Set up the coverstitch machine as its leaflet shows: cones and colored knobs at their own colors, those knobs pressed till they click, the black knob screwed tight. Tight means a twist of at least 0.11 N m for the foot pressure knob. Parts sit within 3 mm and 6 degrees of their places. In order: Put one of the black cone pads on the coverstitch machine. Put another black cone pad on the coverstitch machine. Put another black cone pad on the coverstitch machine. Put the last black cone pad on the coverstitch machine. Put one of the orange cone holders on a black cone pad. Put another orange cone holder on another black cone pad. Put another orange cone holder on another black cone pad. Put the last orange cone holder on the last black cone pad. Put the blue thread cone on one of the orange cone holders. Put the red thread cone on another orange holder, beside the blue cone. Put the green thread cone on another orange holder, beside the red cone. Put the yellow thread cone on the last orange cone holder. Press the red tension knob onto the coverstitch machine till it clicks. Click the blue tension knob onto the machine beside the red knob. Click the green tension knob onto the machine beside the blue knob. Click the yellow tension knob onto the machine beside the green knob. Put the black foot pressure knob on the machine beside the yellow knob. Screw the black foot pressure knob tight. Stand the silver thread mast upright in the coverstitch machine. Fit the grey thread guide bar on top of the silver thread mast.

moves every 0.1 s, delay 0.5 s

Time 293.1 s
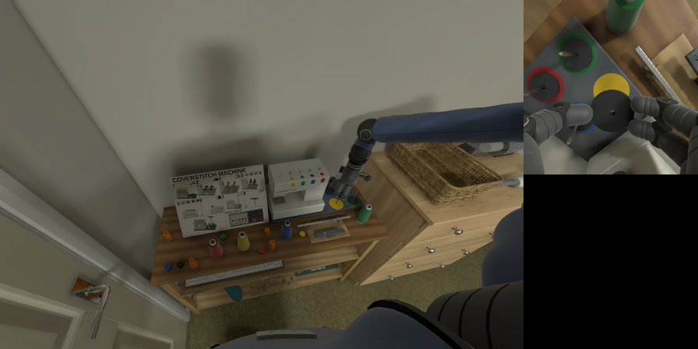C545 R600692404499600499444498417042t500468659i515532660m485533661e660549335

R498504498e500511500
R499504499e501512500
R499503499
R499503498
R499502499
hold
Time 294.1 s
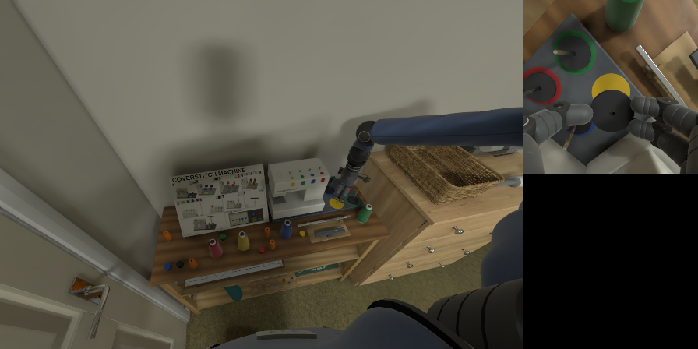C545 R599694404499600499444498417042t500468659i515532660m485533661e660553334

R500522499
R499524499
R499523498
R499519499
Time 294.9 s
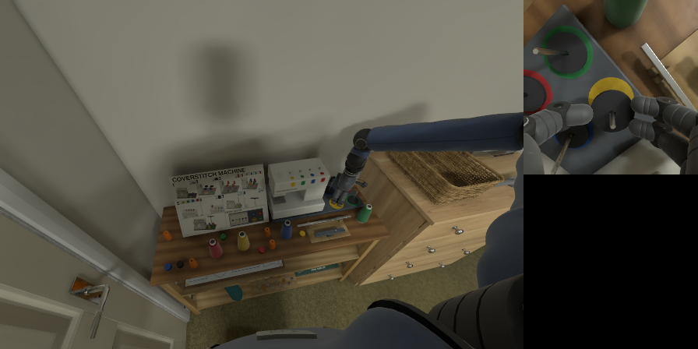C545 R599706404499600498444498417042t500468659i515532661m485533661e657558338

hold
hold
Rt500504499i500498500m500497499
Rt500500501i500499500m500499500
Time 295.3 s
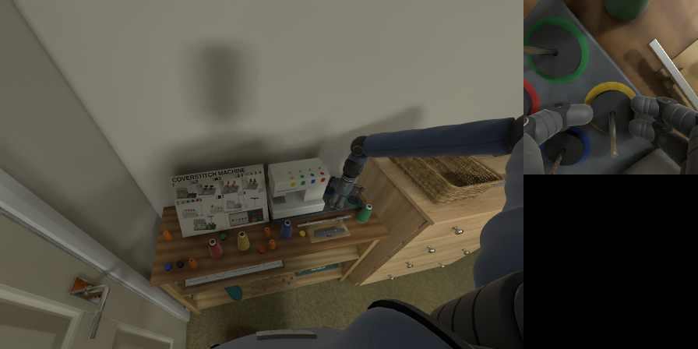C545 R599712404499600498444498417042t500468659i515532661m485533661e656561339

Rt500498500i500502500m500502500
Rt500497500i500503500m500503501
Rt500496499m500503500
Rm500501499
R500494499t500499500i500500499
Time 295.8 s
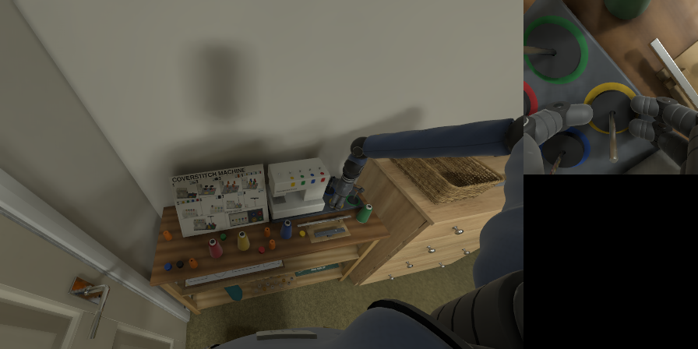C545 R599712404499600499444498417042t500468659i515532661m485533661e656561339

R500486499m500499499e500494501
R499477499
R499469499
R500464499
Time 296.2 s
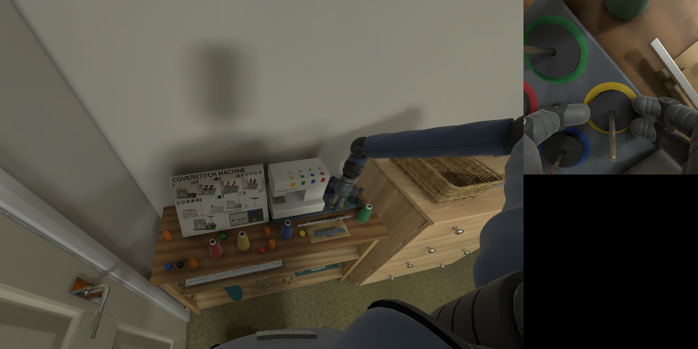C545 R599712404499600499444498417049t500464659i515535661m485535661e656561339

R500462499
R499465499
R499470499e504489496
R499480499e500491500
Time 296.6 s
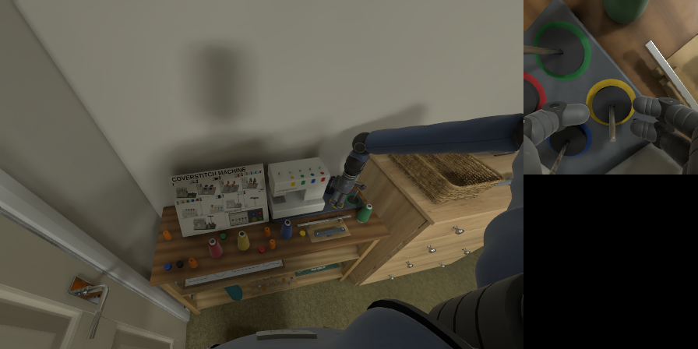C545 R599705404499600499445499417048t500464659i515534660m485535660e657557337

R499489499
hold
hold
R499499499
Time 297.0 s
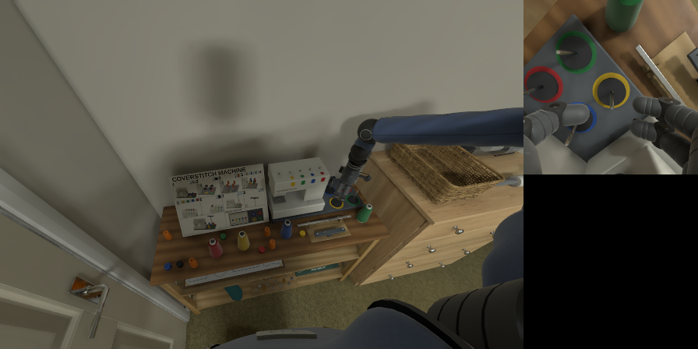C545 R599691404499600499444499417048t500464659i515534660m485535660e661552333

Rt500498502i500503502m500502502
Rt500487512i500514512m500514512
Rt500467519i500534519m500534519
Rt500459515i500541515m500541515
Rt500465506i500534506m500533506
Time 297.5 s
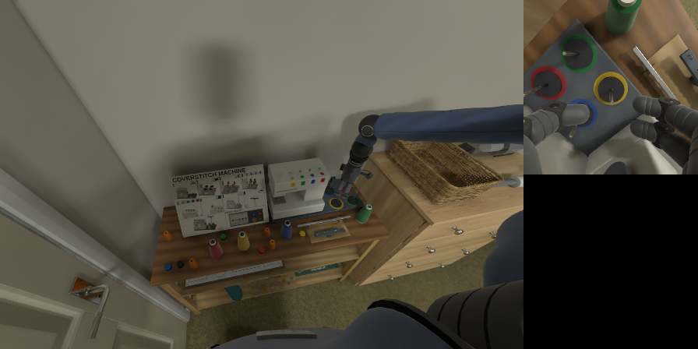C545 R599688404499600499444498417048t500464659i515534660m485535660e662551332

Rt500479499
Rt500488497i500511498m500511498
hold
Rt500497499i500504499
Rt500499500m500502500
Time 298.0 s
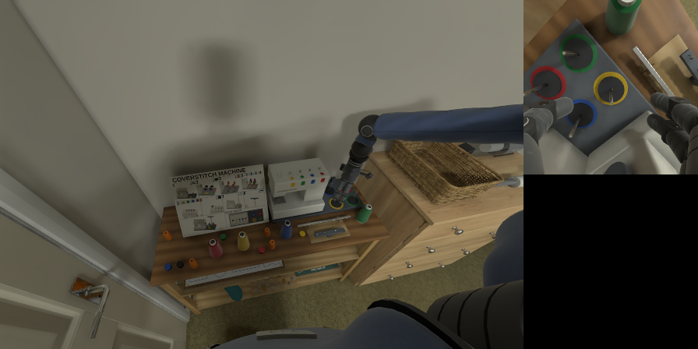C545 R599688404499600499444498417127t500425679i515575680m485575680e662551333

R498495495t500512500i500491500m500491500
R495489487500501500500t500513500i500488500m500487500
R488486478500502500500t500511500i500489500m500489500
R478487471500503500500t500508500i500489500m500489500
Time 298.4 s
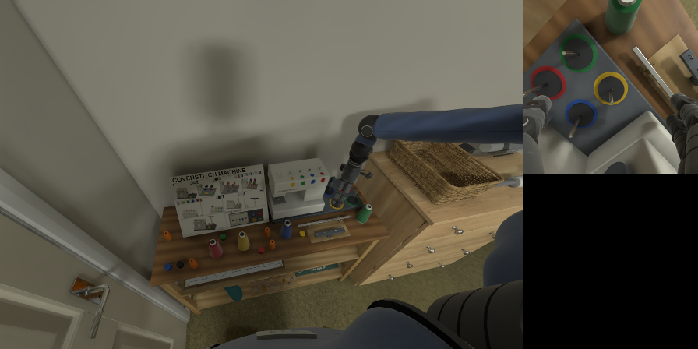C545 R599688404499600499444498417152t500409676i515589678m485589678e662551333

R470489467500504500500t500507500i500489500m500489500
R465492466500505500500t500506500i500489500m500489500
R462494467500505500500t500506500i500489500m500489500e494499507
R461496467499505500500t500506500i500489500m500489500e490499512
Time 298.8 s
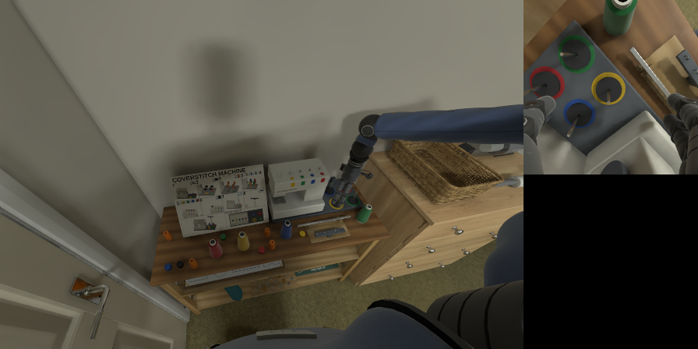C545 R599686402499600499444498417140t500418677i515581679m485581679e663550331

R461496468499506500500t500507500i500489500m500489500e488501514
R460496469499507500500t500508500i500489500m500489500e488502515
R459496470500507500500t500509500i500488500m500489500e483502519
R457497472499506500500t500509500i500488500m500488500e479501523
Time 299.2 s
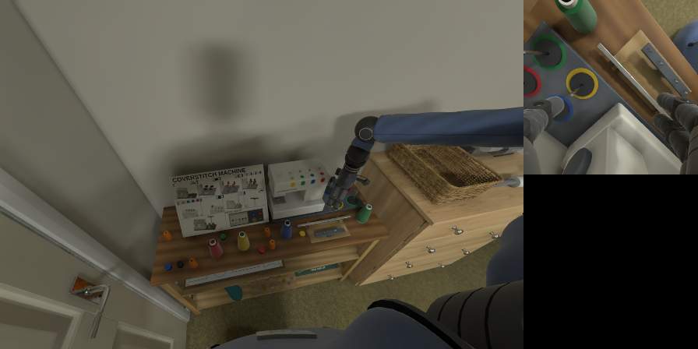C545 R587682389499600500439499421117t500428677i515568678m485567678e664550330

R456497475499506501500t500509500i500488500m500488500e475502525
R454495478500507501500t500509500i500488500m500488500
R454496480500507500500t500510500i500488500m500488500
R453497483499506500500t500511500i500488500m500488500
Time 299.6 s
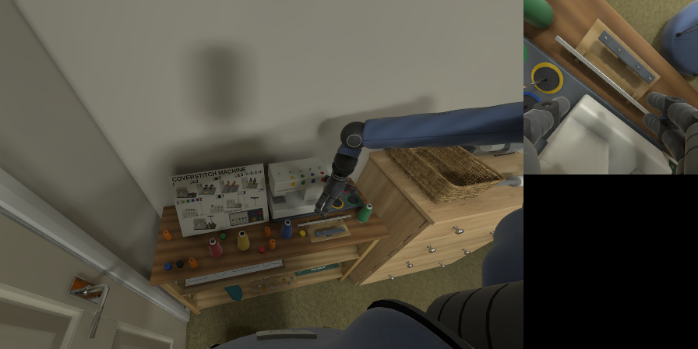C545 R571680376500600500432500426096t500436677i515554678m485554678e659549336

R451496487499506500500t500512500i500494500m500494500
R451497489500506500500t500512500i500495500m500495500
R450499493500506501500t500513500e455501529
R450503496500505501500t500502499i500496499m500497499e454501527
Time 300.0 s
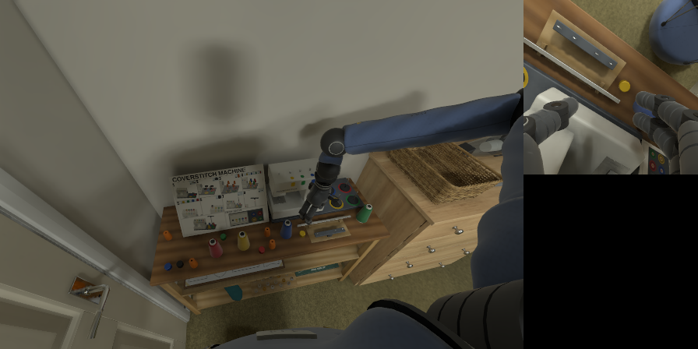C545 R552679366500600500425500434070t500447677i515540678m485540678e648549347

R454506500500504500500t500504499i500495499m500495499e456506524
R460509503500503500500i500499500m500499500e464511518
R469510505500502500500t500506499i500498499m500498499e472509513
R477510505500502501500t500508499i500497499m500497499
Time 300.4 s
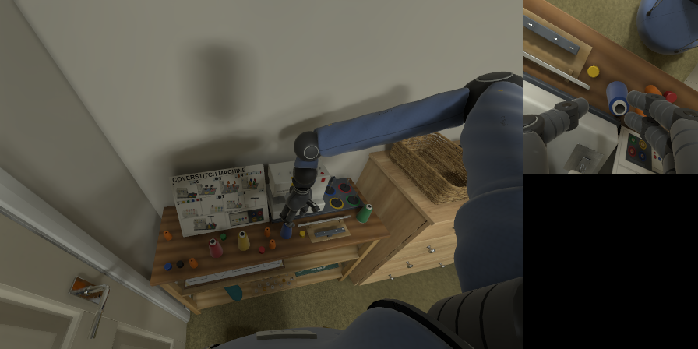C545 R532678360500600500419500441045t500462677i515529678m485529678e630551361

R486507504t500501500i500502500m500502500
R494502501t500499501
R498499499501500500500
hold
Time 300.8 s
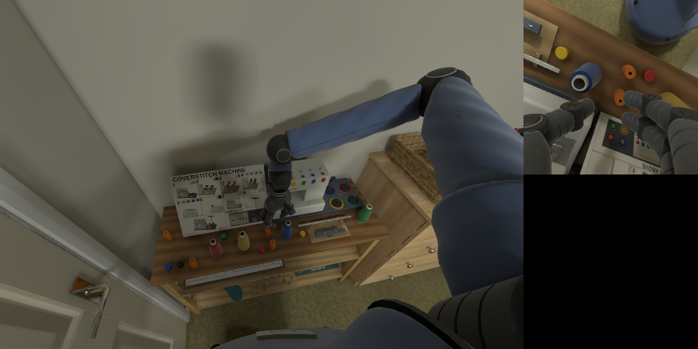C545 R514681360501600500416500446034t500468676i515525678m485525678e610553372

hold
R500507500
R500516500
R500523500
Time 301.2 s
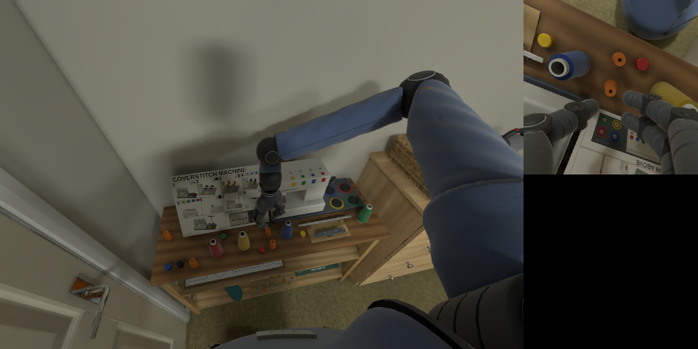C545 R507685362500600499415500448031t500472676i515526677m485526677e604555375

R500526500
R500529500e499519499
R500529499e499518499
R499525499e500516499
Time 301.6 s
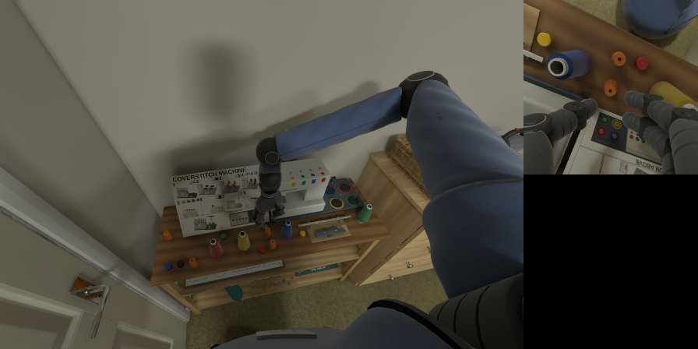C545 R507686362500600500415500448033t500471676i515527678m485527678e603556375

R499521499
R500516499
R500512499
R499505499
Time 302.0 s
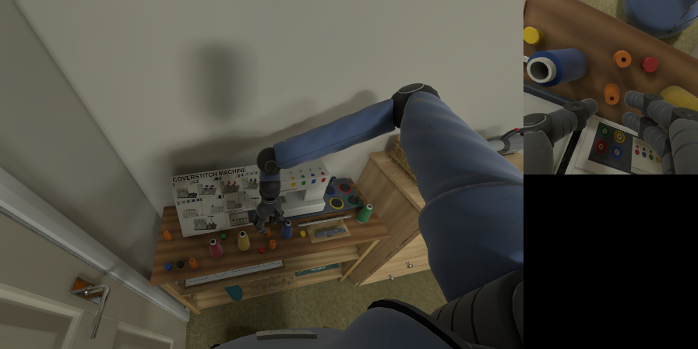C545 R507698363500600499415500448033t500471676i515527678m485527678e602564375

R499501498
hold
hold
Rt500504500i500497500m500497500
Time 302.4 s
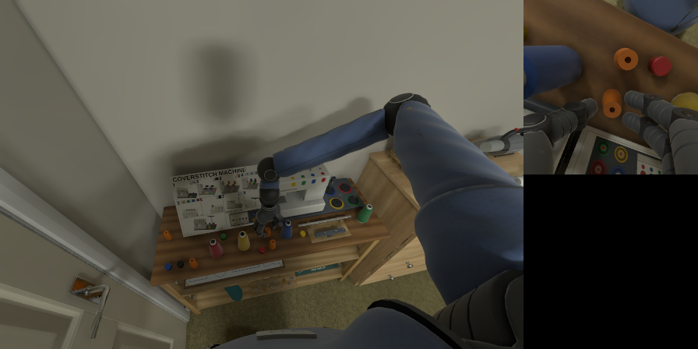C545 R507708363500600500415500448033t500471676i515527678m485527678e600570375

Rt500505500i500496500m500496500
Rt500505500
Rt500505500i500496500m500496500
Rt500505500i500496500m500496500
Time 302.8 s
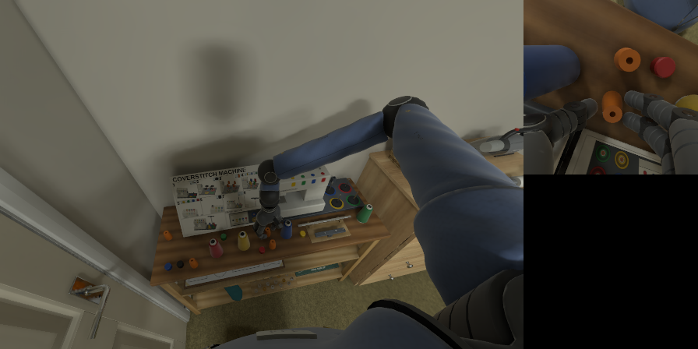C545 R507709363500600500415500448033t500471676i515527678m485527678e600571375

Rt500505500m500496500
Rt500502500i500496500m500496500
Ri500501500m500501500
Rt500504498i500498499m500498499
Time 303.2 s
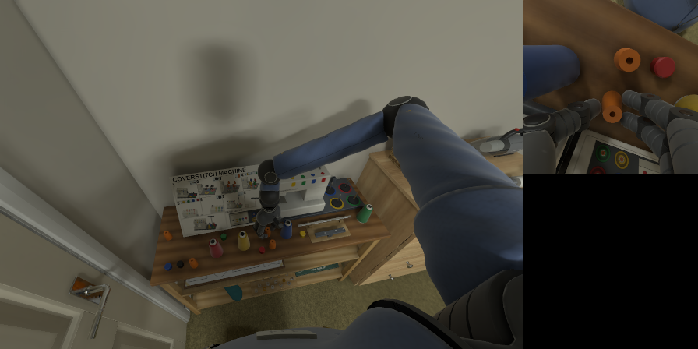C545 R507709363500600500415500448024t500477676i515523678m485523678e600571374

Rt500508497i500495498m500495498
Rt500510497i500493498m500492498
Rt500509497
R499497499i500493498
R500491499
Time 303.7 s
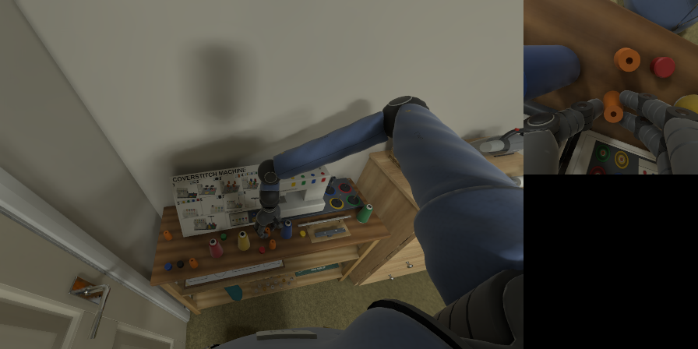C545 R507709363500600500415500448018t500480677i515521678m485521678e600571375

R500482499m500492497
R502471498
R505460498e512475498
R508448497500501500500e517466496
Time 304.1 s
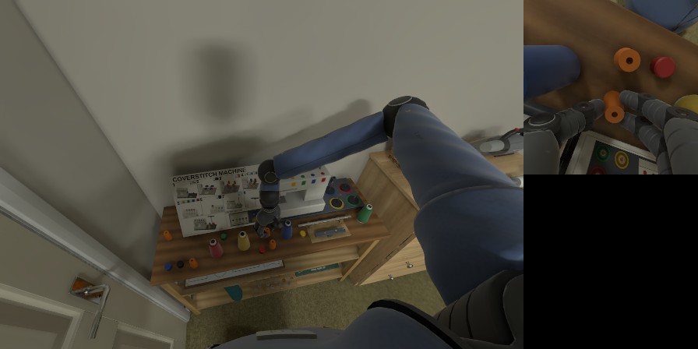C545 R507709363500600500415500448016t500482676i515520677m485520678e600571374

R512441496500502500500e521461493
R521440498500502500500e532462487
R532444500499503499500e540464481
R544454502499503499500e550471473
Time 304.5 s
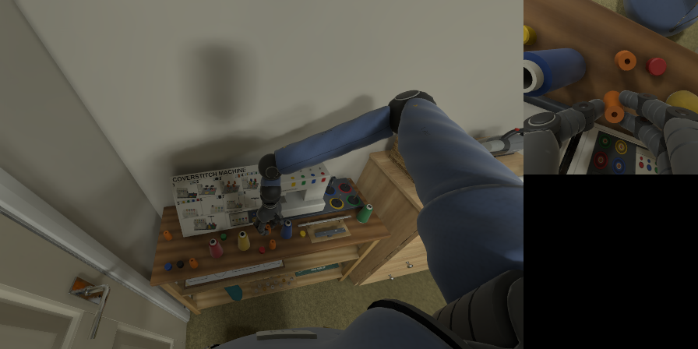C545 R508700362500600500415500448016t500482676i515520677m485520678e602567374

R553465504499503499500e560480465
R560475506499504499500e562488459
R563481508499504499500e562494454
R563485511500504499500e560497451
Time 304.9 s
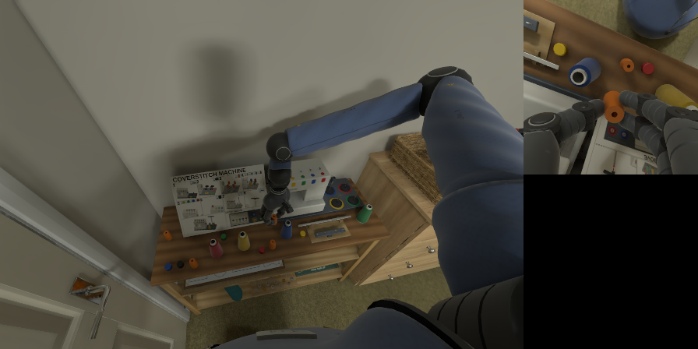C545 R516677362499600501413500450015t500482676i515520677m485520678e612552371

R562487514500505499500e553500451
R560488519500505499500e545500454
R560489523500504499500
R558488528500505499500
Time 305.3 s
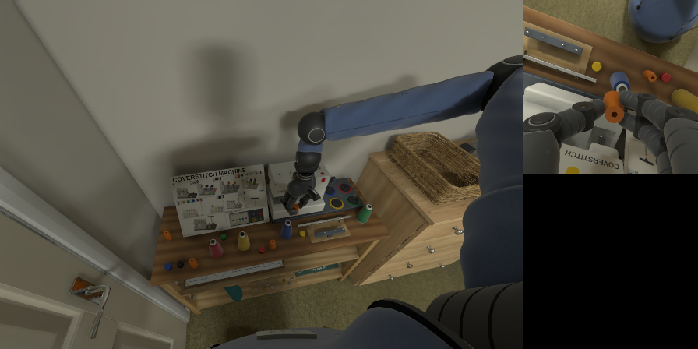C545 R542662365499600500411499455015t500482676i515519677m485520678e642541352

R556489532500505499500
R553489537500505498500e515501479
R550490540501505498500e509498486
R549490542501504499500e505499491
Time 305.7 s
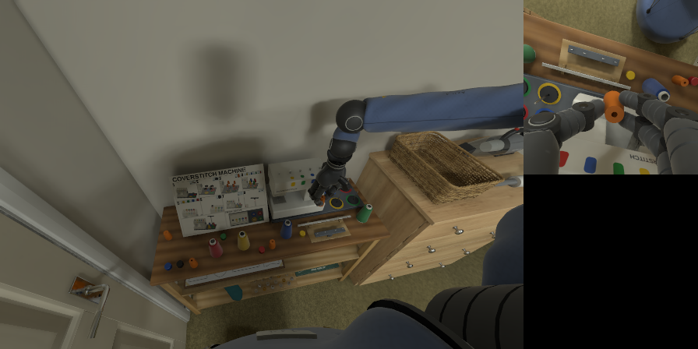C545 R568658373499600500408499461015t500482676i515519677m485520678e662542332

R548491543501504499500e503499495
R546496544501504499500
R543504546501504498500
R537517547501504498500
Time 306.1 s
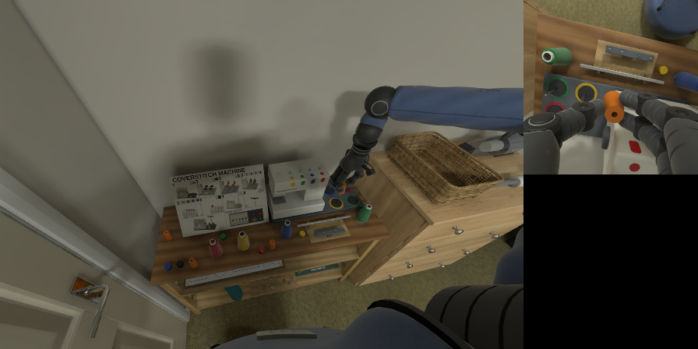C545 R588654386499600499406499467015t500482676i515519677m485520678e669542323

R528529546501504499500
R517540540501503499500e479508529
R506544532502503499500
R499541524
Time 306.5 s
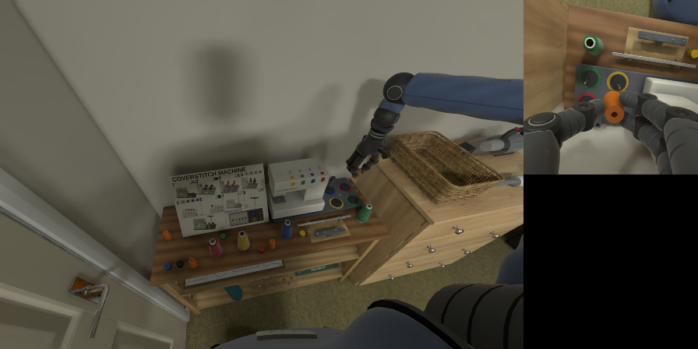C545 R609652405499600499404498473015t500482676i515519677m485520678e671541320

R496536517502501499500
R495528511502501499500
R495520508
R496510504
